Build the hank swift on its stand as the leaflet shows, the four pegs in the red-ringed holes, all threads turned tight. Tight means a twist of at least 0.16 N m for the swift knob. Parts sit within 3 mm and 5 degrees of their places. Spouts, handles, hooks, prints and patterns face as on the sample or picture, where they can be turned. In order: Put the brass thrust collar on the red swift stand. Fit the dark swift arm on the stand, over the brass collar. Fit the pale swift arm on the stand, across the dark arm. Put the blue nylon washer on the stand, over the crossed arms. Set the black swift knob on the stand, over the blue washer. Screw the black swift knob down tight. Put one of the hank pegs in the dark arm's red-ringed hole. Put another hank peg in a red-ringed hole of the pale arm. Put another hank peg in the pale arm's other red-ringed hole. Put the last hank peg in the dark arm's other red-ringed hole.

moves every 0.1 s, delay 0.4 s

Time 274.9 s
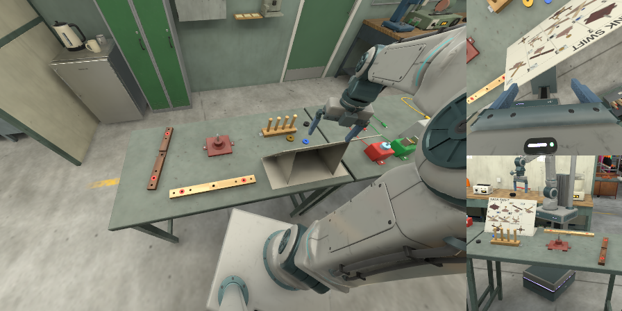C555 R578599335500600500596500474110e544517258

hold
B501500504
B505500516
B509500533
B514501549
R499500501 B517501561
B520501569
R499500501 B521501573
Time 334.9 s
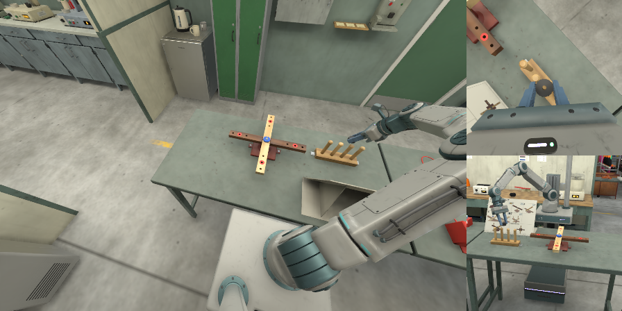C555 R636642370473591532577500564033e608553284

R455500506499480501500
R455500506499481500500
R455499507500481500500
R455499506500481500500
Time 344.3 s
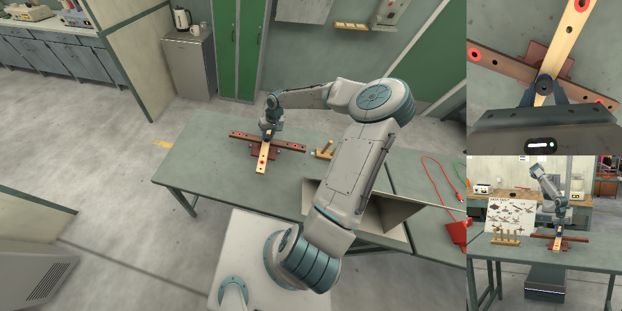C555 R542656384501600499402501481033e578555317

R500499500500554500500
R500499500501554500500
R500499500500554500500
R500499500500554500500
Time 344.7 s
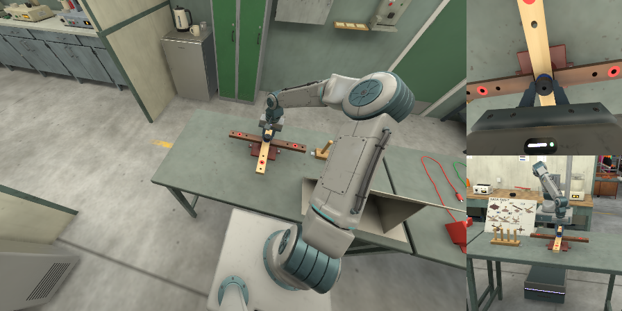C555 R542656384500600499410501543033e572551317

R500499500500553499500
R500499500500553499500
R500499500500548500500
R500499500500535500500
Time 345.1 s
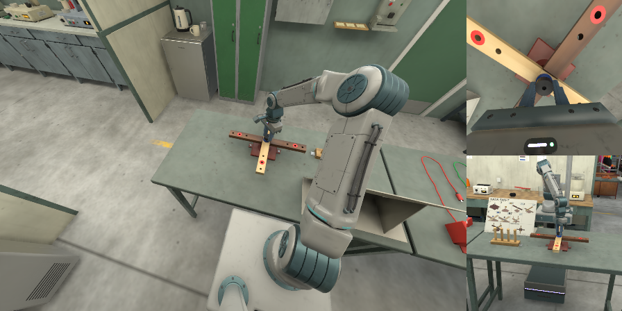C555 R542656384500600499466501594033e565547316

R500499500500524499500
R500499500500519500500
R500499500500518500500
R500499500500517500500
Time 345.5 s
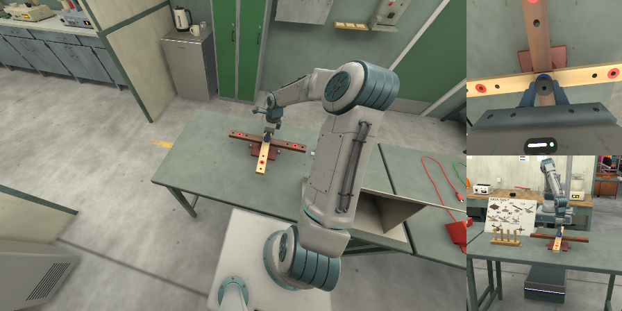C555 R542656384500600500536500593033e557545316

R500499500500523500500
R500499500500536500500
R500499500500548500500
R500499500500553499500
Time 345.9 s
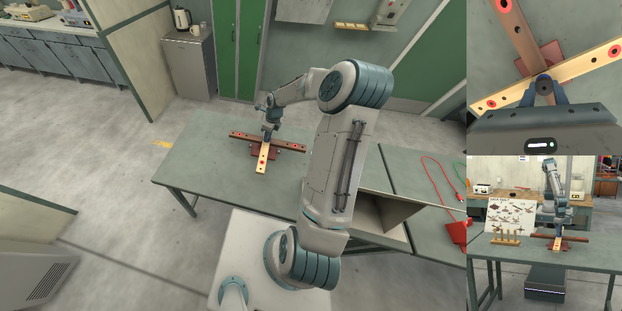C555 R542656384500600500561500579033e554544316

R500499500500554500500
R500499500500554500500
R500499500500554500500
R500499500500554500500
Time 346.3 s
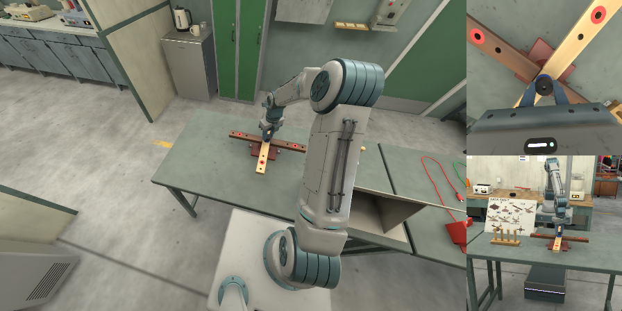C555 R542656384500600500594500535033e549543315

R500499500500553500500
R500499500500553500500
R500499500500554500500e486501500
R500499500500554500500
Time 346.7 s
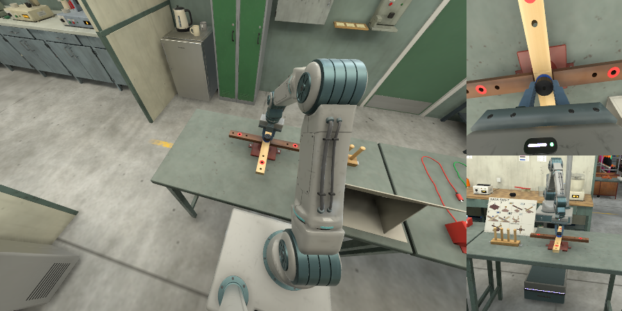C555 R542656384500600500591500459033e542543315

R500499500500554500500
R500499500500554500500
R500499500500554500500
R500499500500553500500
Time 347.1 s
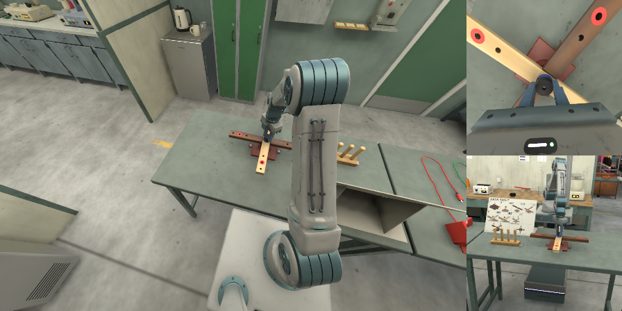C555 R541656384500600500536500407033e535543315

R500499500500553500500
R500499500500554500500
R500499500500554500500
R500499500500554500500
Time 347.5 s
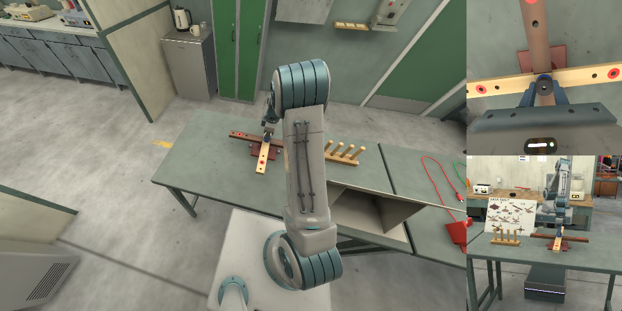C555 R541656384500600500460500408033e528544316

R500499500500550500500
R500499500500540500500
R500499500500527500500
R500499500500513500500
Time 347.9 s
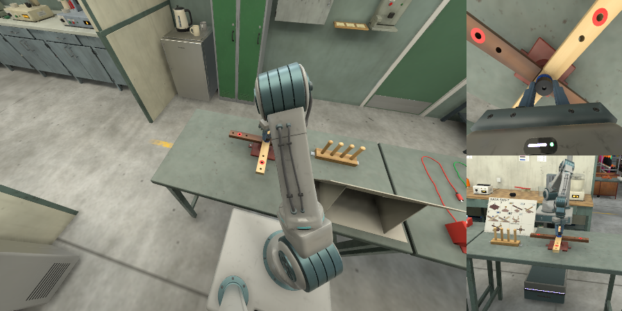C555 R541656384500600500407500463033e520546316

hold
hold
R500499500500500500511
hold
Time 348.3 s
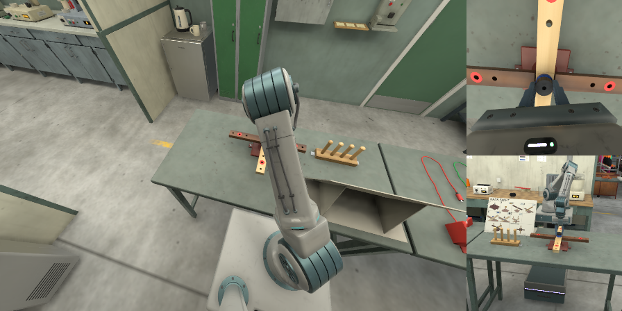C555 R541656384500600500401500513033e514549316

hold
hold
R500500500500499500500
R500500500500489500500
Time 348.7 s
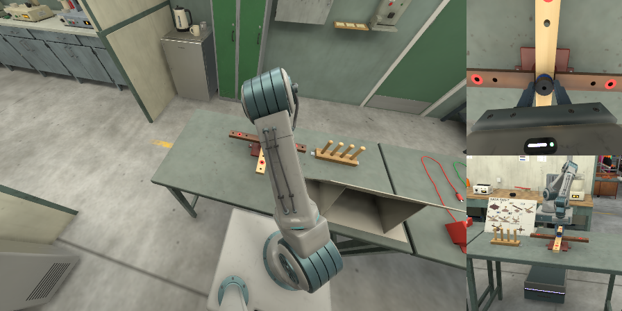C555 R541656384500600500401500514044e514549316

R500500500500475500500
R501500500500461500500
R500500499500451500500
R500499499500446500500
R500499500500444500500
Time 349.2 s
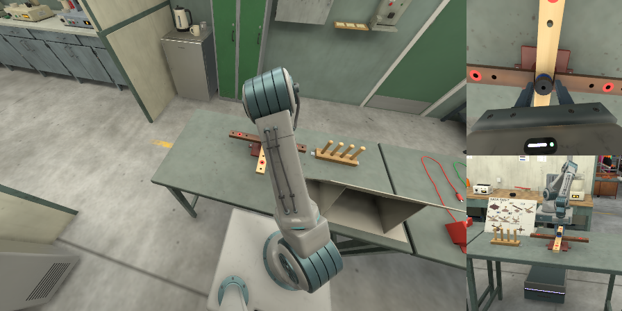C555 R541656384500600500400500504044e514549316

R500500500500444500500
R501500500500444500500
R501500500499444500500
R500500500499444500500
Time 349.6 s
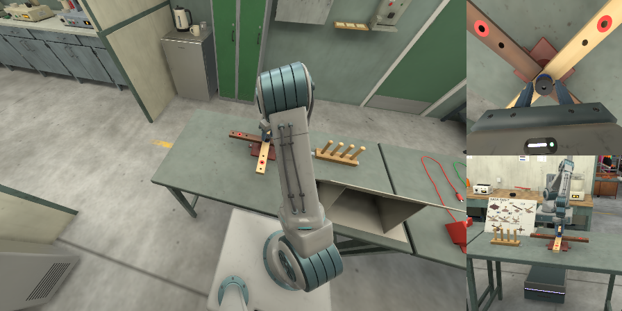C555 R541656384500600500422500438044e521546316

R500500500500444501500
R500500499500444501500
R500500500500444500500
R500500500500444500500
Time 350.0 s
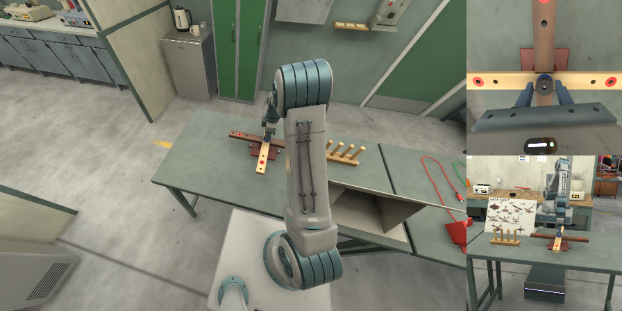C555 R541656384500600500492500400044e529544316

R500500500500444500500
R501500500500444500500
R500500500500444500500
R500500500500445500500
